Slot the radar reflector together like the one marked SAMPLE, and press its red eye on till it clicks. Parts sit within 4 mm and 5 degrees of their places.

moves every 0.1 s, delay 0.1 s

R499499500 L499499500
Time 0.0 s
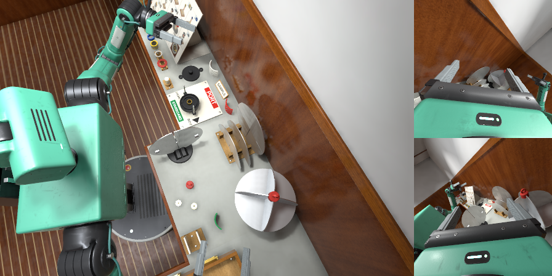C572 R511663233518507598591536481110e448727144 L486661396591508459466457417110e387734427

B495501500
B484505500
B469509500
B456513499
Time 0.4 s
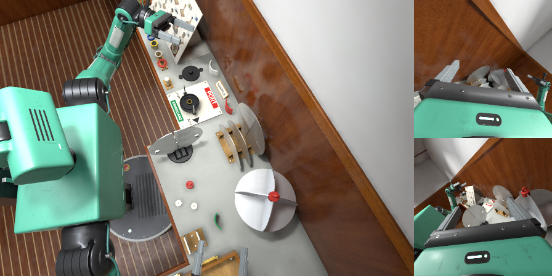C572 R508663233518507598591537481110e445727145 L483661396591508459466457417110e384734428

R493497501 B449515499
B447516500
B452514500
B462511499
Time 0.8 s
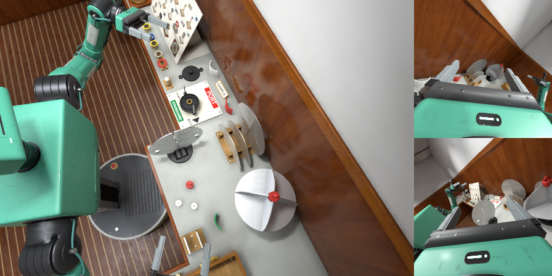C572 R483662237518507598591536480110e424727148 L459660400591507459466457417110e363734431

B475507499
hold
hold
hold
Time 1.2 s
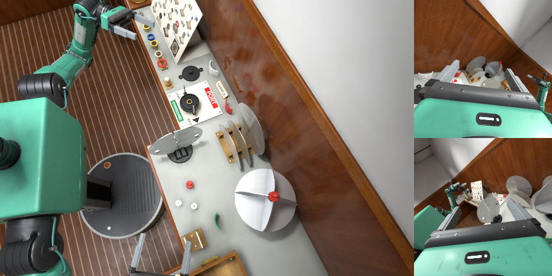C572 R474662238519507598591536480110e412727149 L450660401591507459466457417110e351734432

hold
hold
hold
hold
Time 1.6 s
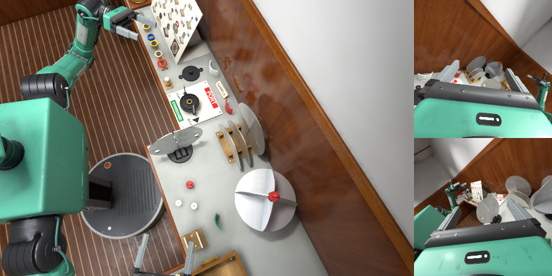C572 R475662237519507598591536480110e412727149 L451661401591508459466457417110e352734432

hold
hold
hold
hold
R498494500e500495500 L498494500e500495500
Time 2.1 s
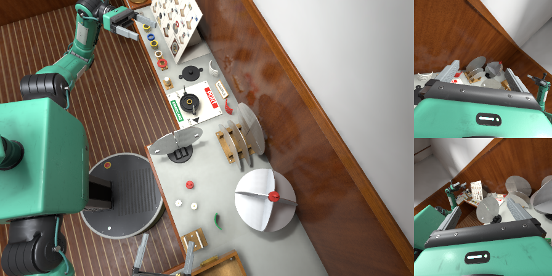C572 R475663237519507598591536480110e412727149 L451661401591508459466457417110e351734432

R499487500e500487500 L499487500e500487500
R499480500e501480500 L499480500e500480501
R499475499e503476499 L499475499e501475503
R499473499e503475498 L499473499e502474504
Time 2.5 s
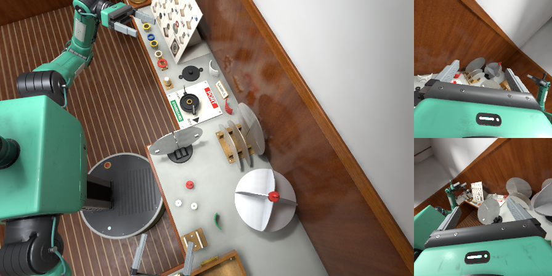C572 R475658238519507598591536480110e412722149 L451656401591508459466457417110e352729433

R499477500e501477499 L499476500e501477502
R499479500e500479500 L499478500e500479500
R498479500e500479501 L498479500e500479499
R498478499e500479500 L498479500e500479499
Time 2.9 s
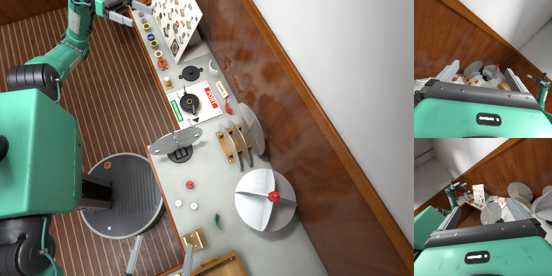C572 R475647238519507598591536480110e413711149 L451645401591508459466457417110e352719434

R499479499e500479500 L498478500e500479500
R499482500e499482501 L499481499e499481498
R499489500e497488503 L499489499e498488495
L499496500
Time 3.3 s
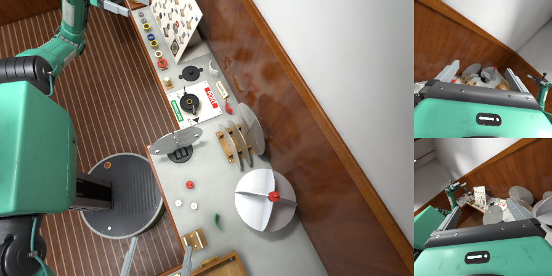C572 R475638237519507598591536480110e412703149 L451636401591508459466457417110e352710433

hold
hold
hold
hold
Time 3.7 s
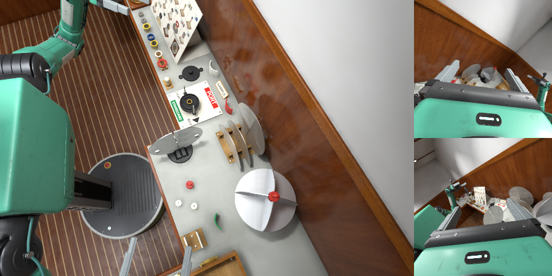C572 R475638237519507598591536480110e412702149 L451636401591508459466457417110e351709432

R502504505498499499495 L505503495503501501496
R507512512495498497485 L513509491506502503486
R513521520491497496500 L524515486510503505500
R518528526488497495488 L532520482513505506489
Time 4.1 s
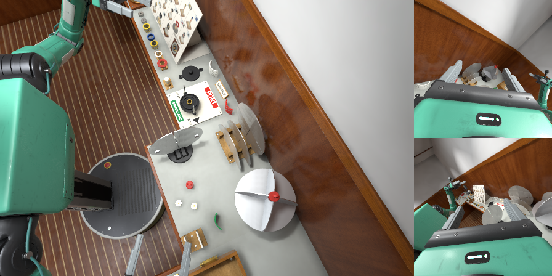C572 R477640240517510598592534480095e413701149 L454638399590511458465460415096e352707434

R521533529486496493500 L537523478515506506500
R521534530485495493489e532493513 L536523477515507507489
R518530527487495494500e532497517 L531520480513507506500
R515525522489495495500 L525517484511506505500
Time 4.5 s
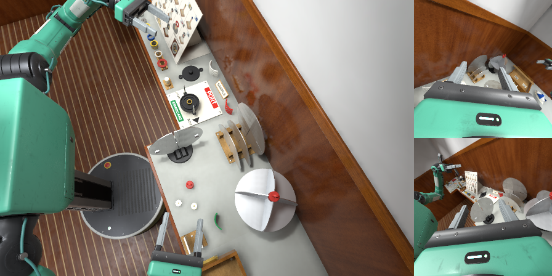C572 R486654252512528595596522481072e424696151 L469647390584528454461474412074e356689445

R513522519490496496488 L522515485510505504490
R511517516492497496500 L517511489508504503500e513453511
R508514512494497497500 L512509493506503503500e520491503
R507512510495498498500 L510507493505503502500e528516498
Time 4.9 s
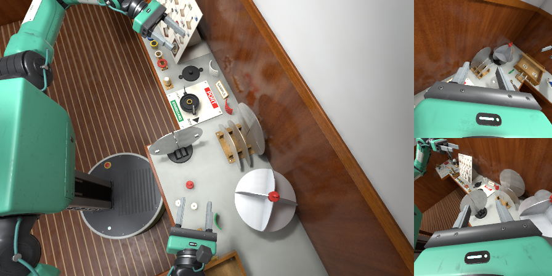C572 R492664261508541591598514485060e435696157 L479654383579540453455485412064e360665452

R507511510496498498500 L511507493505503502500e531525496
R507510510496498498500 L511507492505503502500e533526494
R507512511495497498489 L512507491505504502489
R512519517492495496500 L520513487508506504500
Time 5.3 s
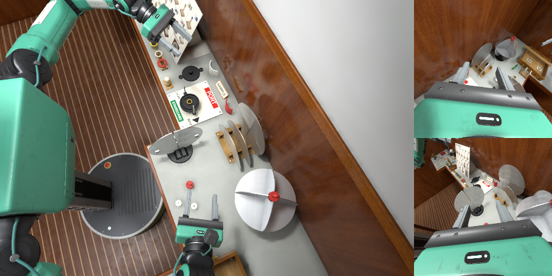C572 R496669266506547588599510488060e440696162 L484658380575546453451490413064e372673450

R519529525488493495482 L529520481512509506489
R523534531486492495500 L535523478513511507500
R524535531486492495500 L536523478513511507497
R522534530487491495500 L534522478513511506500
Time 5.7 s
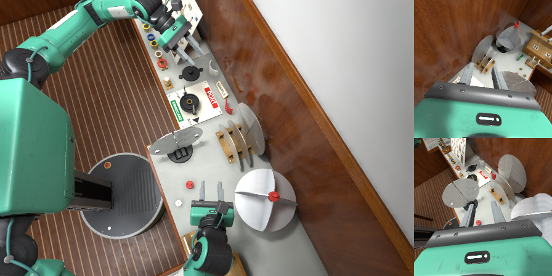C572 R504681276501561580600504497038e451696173 L496666373565559452441499419043e394682444

R521533530487491495500 L532521477513512506500
R521533530487490495500 L532522478512512507500
R522533530487490496497 L534523478511513507500
R522534530487490496500 L535523479511513507500
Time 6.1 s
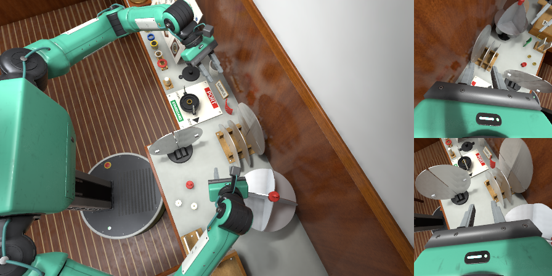C572 R514696289494575566599498511038e462694188 L511676363550574454427507432040e416683432

R522533530487490496500 L535522479510513506500
R522532529488489497500 L534522479509513506500
R521530527489490497500 L532521479509513507500
R516524521491492498500 L526516483507511505500
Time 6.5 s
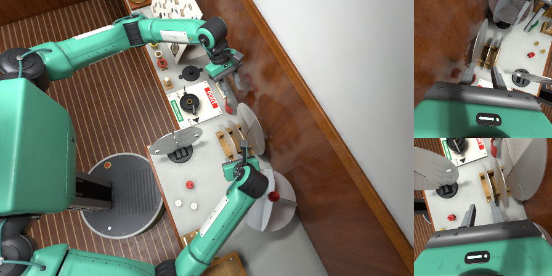C572 R525711302487587549596498528035e472690208 L526687354533584458414508449040e435680418

R510516514494495499500 L518511488505508503500
R505509509496497499500 L510506493503505502500
R502504505498498499500 L505502495
R501501502
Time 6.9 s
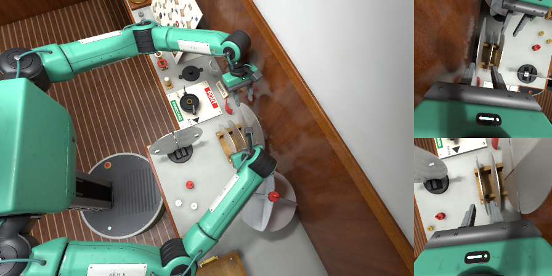C572 R530719309484591538593501537035e475686221 L535693348522590461408506462040e445676408

L500500499500500500500
L499499499
hold
hold
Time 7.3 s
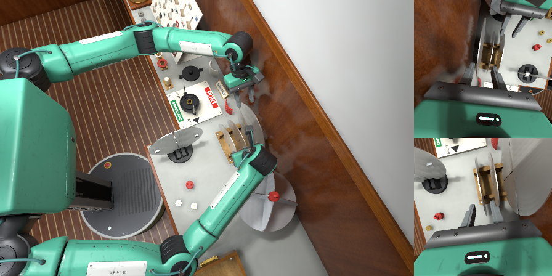C572 R531720310484591537593501538035e476686222 L536693348521590461407506462040e445676407

hold
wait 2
R498498498 L498498499
R497498498
hold
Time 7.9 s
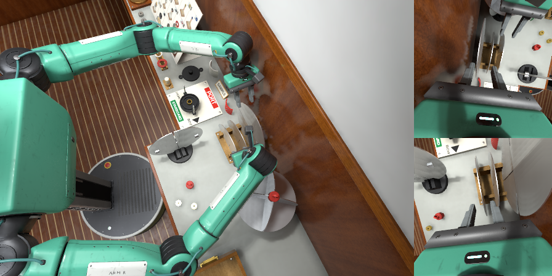C572 R531719309484591537593500537035e476686221 L535693347521590461408506462040e445676407

hold
hold
R498505502 L502504498
R496511505500499500497 L505510497500500500495
R495518508 L507517495
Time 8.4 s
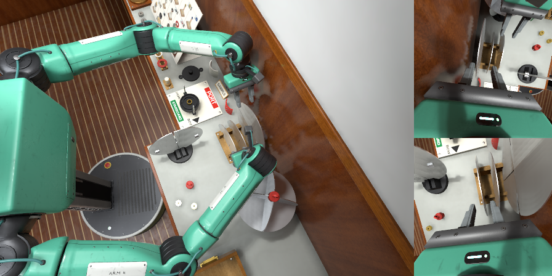C572 R530720310485591537593500537035e476686221 L536694347521590461408506462040e445676407

R495521509500499500494 L507520494500500500493
R495521509 L506520493
R495518507500500500496 L504517492500500500495
R495516506 L503514492
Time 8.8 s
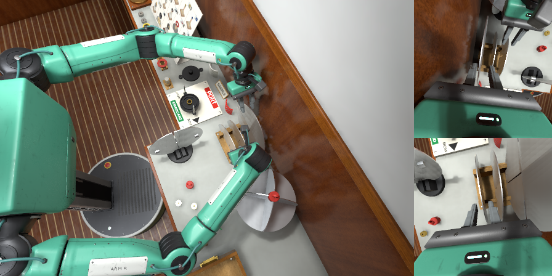C572 R529729314484591537592501539026e474689225 L539702345521590461407505462028e446679404

R496512504 L502512494
R497506502 L500507496
hold
hold
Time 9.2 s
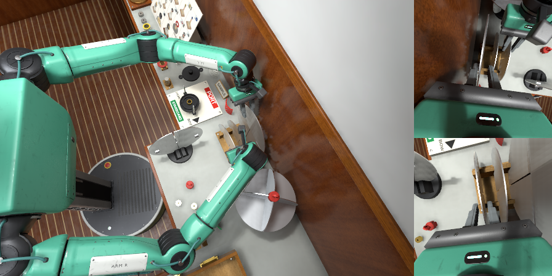C572 R528735316483591537592501539022e473692226 L540707343521590461407505462023e447681402

R499499499500500499478 L499498500501500500477
hold
L499499499500500500500
hold
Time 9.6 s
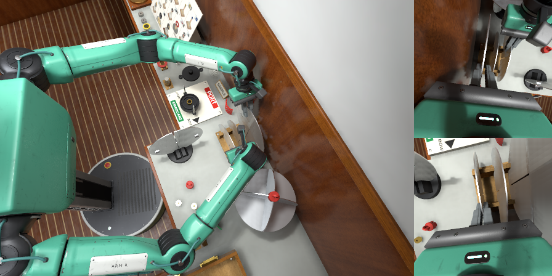C572 R528735316484592537592500539002e473692226 L540707343521590462407505462003e447681402

hold
hold
R499490499
R499480499e503494506
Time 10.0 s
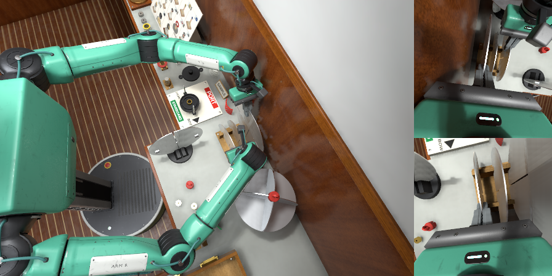C572 R528735316484592537592500539002e473692226 L540707343519590461407503462002e447681401

R498466499500500501500
R496460498501501501500
R491460492503506503500
R485466485506512505500 L499498499
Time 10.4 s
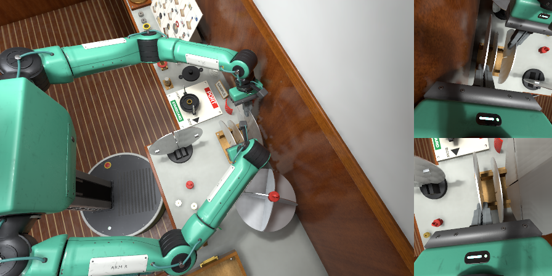C572 R527723316484591537592501538002e475688225 L540707343519590461407503462002e447680401

R482473481507515507500 L499490499
R481478481507515508500 L498479498
R480481481507515508500 L497461498e506486498
R479483481507515508500 L493448500e506482500
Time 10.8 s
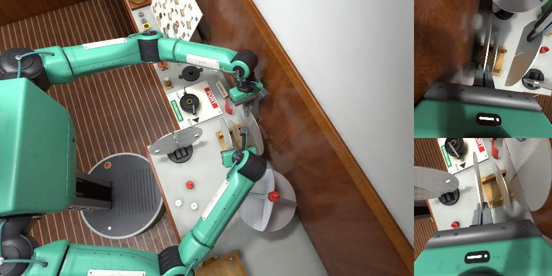C572 R521711309485586548598507519002e472691212 L541706342519590462407503462002e448679401

R480487482508514508500 L487448499
R482490483508514509500 L481448499
R482493483507514510500 L476448498499500500500
R482495482507513510500 L472449497
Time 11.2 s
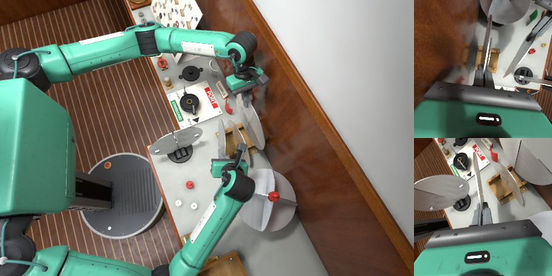C572 R513706302488578561599517498002e466697200 L536684342521590462407505462002e449671403

R481497483508513510500e479518478 L469450496
R482498483508513511500e477519480 L468451495499500501500
R482501484508512512500e477517480 L465453494e498479508
R483503484508511512500 L463457493e495473512
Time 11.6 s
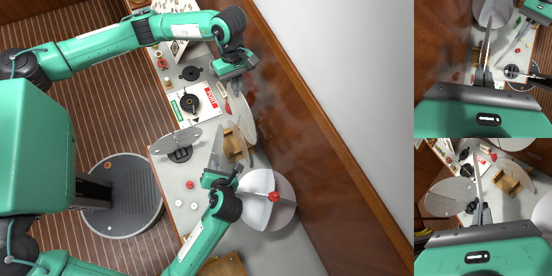C572 R505705294490569572593533481002e456704189 L523663341520590461407504462002e448663407

R483504485508511512500 L459461491e491468516
R483504485507511512500 L456464490499500501500e489470517
R483505485508511512500 L452470488e487472516
R485507486508510512500 L449477487499500501500e486480516
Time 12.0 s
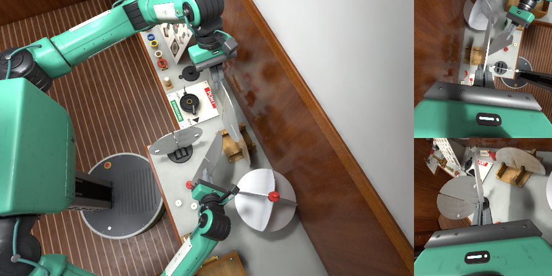C572 R498706288492558581581551471002e445710180 L507647338519590461407503462002e444651414

R486508487508509513500 L447485487499500501500
R485509488508509513500 L445494487
R486510488508509514500 L445504489499500501500
R487508488509508514500 L449509490
